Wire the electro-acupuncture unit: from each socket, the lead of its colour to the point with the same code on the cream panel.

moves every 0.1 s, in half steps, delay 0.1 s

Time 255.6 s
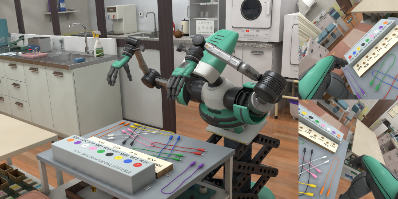C516 R458604701500600500422500437096t515488623i521606624m504606625r487607622l472604602e497617770 L526595596500600500578500562096t515512623i521394624m504394625r487393622l472396602e609584567

hold
R502490501 L501490503e488504497
R505474504499500502500e507476505 L505472504499500502500e475506493
R507456505e513454510 L507456505e467500495
R505444504499500502500e516438513 L507446503e467490501
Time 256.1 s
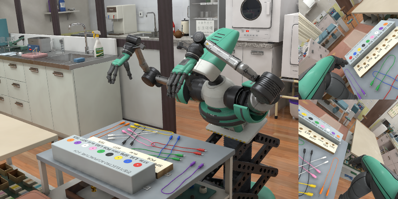C516 R459600701499600499422499437096t515488623i521606624m504606625r487607622l472604602e498615771 L527591596499600499578501562096t515512623i521394624m504394625r487393622l472396602e606585566

R504448502e519434512 L504450502498500499500e472488505
R498458499e518440514 L498460499e477486508
R496462498e518440514 L494464498e482486507
R497472497e516446513 L495474496501500498500e491486507
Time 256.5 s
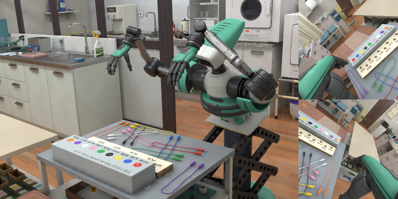C516 R459589702499600499422499437096t515488623i521606624m504606625r487607622l472604602e502601773 L527580597499600499578502562096t515512623i521394624m504394625r487393622l472396602e600582567

R495488496501500498500e509466508 L495490496e498490504
R495500496 L495502496501500498500
hold
hold
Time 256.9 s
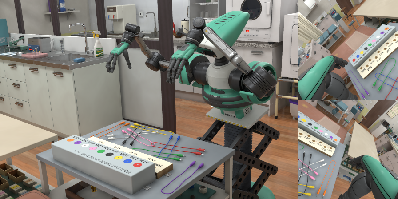C516 R459587701500600500423500437096t515488623i521606624m504606625r487607622l472604602e504593775 L527578596500600500578500562096t515512623i521394624m504394625r487393622l472396602e599580568

R502496501
hold
B501497502
B504487507
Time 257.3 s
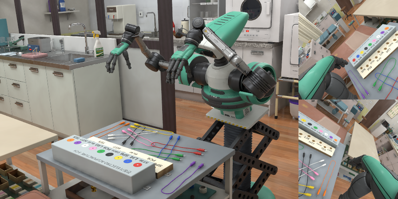C516 R458587701500600500422500437096t515488623i521606624m504606625r487607622l472604602e504593775 L526578596500600500578500562096t515512623i521394624m504394625r487393622l472396602e599580568

B508473514
L493500506 B512460520
B515451525
B518445528
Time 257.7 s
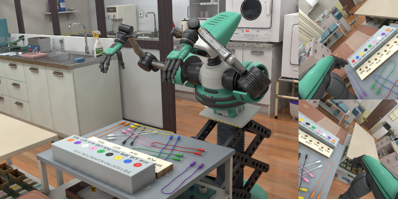C516 R447587701499600500425499433096t515488623i521606624m504606625r487607622l472604602e492593777 L520578600500600500575500566096t515512623i521394624m504394625r487393622l472396602e595580574

B519443530
B518444530
B516450527
B513459522
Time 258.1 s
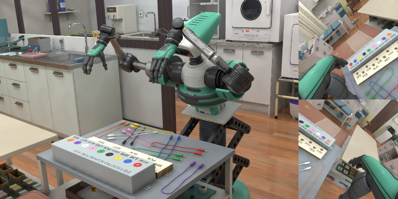C516 R425587701500600500432500427096t515488623i521606624m504606625r487607622l472604602e464593781 L507578606500600500569500572096t515512623i521394624m504394625r487393622l472396602e584580587

B509470515
B505484508
hold
hold
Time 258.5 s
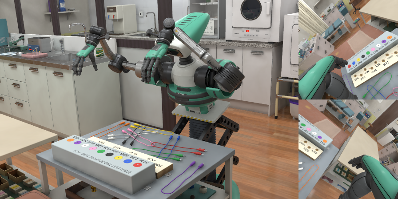C516 R415587700500600499435500424096t515488623i521606624m504606625r487607622l472604602e448593781 L500578609501600499566500575096t515512623i521394624m504394625r487393622l472396602e577580594

hold
hold
hold
hold
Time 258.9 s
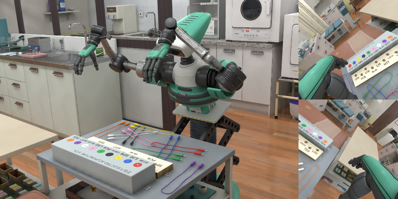C516 R416587700500600500435500424096t515488623i521606624m504606625r487607622l472604602e448593781 L501578609500600500567500575096t515512623i521394624m504394625r487393622l472396602e577580593

hold
hold
Rm500499500
Ri498500500m500485500r500492501l500499501
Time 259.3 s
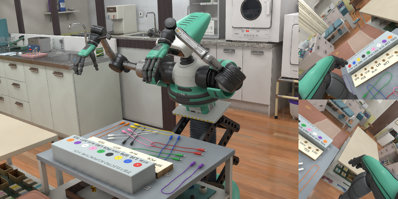C516 R416587700500600500435500424096t515488623i521606624m504606625r487607622l472604602e448593781 L501578609500600500567500575096t515512623i521394624m504394625r487393622l472396602e577580593

Ri496500500m500453485r500462496l502480507
Ri495500500m501445465r502437471l505448498
Rm502458453r502446450l507437471
Ri498500500m502482464r502473451l505458452
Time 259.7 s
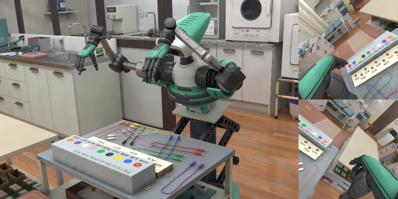C516 R416587700500600500435500424077t515488623i517605624m505554601r488553606l475566607e448593781 L501578609500600500567500575096t515512623i521394624m504394625r487393622l472396602e577580593

Rr501495473l502486464
Rl500500482
Rr500501497l500501496
Rr500500498l500501497 L502502496498504499500
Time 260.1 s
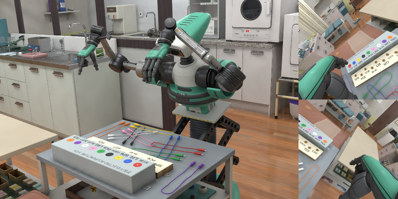C516 R416587700500600500435500424072t515488623i516605624m506544575r490540568l478538562e448593781 L501578609500600500567500575096t515512623i521394624m504394625r487393622l472396602e577580593

Rr500500499l501500498 L504508491497510497500e516498498
Rl501500498 L506516481492520492500
L510522472487532490500
L511530464484540487500
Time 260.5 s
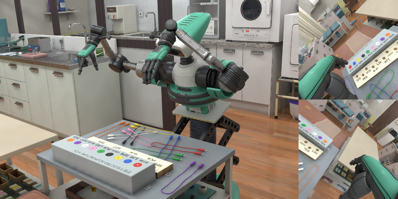C516 R416587700500600500435500424072t515488623i516605624m506543575r490540566l479539560e448593781 L502581606504600495574500567096t515512623i521394624m504394625r487393622l472396602e580581593

L514534458481544488500
L516536457479546489500
L516536457478546490500
L516536457477546492500
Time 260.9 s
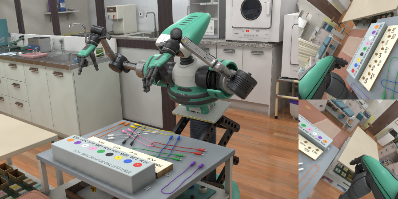C516 R416587700500600500435500424072t515488623i516605624m506543575r490540566l479539559e448593781 L505588596509597478592501539096t515512623i521394624m504394625r487393622l472396602e588587591

L518538458476546494500
L519538456476546496500e563528506
L519538456477546499500e568526510
L520538454476546500500
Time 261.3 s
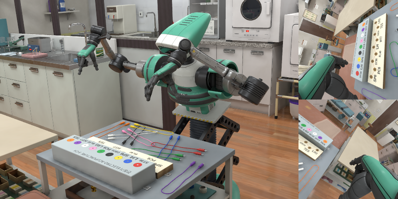C516 R416587700500600500435500424072t515488623i516605624m506543575r490540566l479539559e448593781 L508596586502591459600501505096t515512623i521394624m504394625r487393622l472396602e600594591

L522538455476546500500
L523538453477546503500
L521540452477548508500
L521542450477548508500
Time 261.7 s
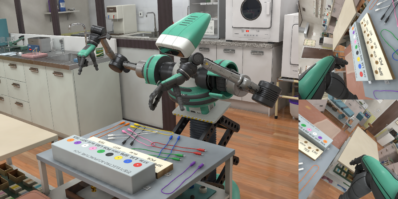C516 R416587700500600499435500424072t515488623i516605624m506543575r490540566l479539559e448593781 L512604576483583447596500471096t515512623i521394624m504394625r487393622l472396602e615600595

L524542449478546510500
L523542447479546513500
L523542447479546513500
L524542445480548515500
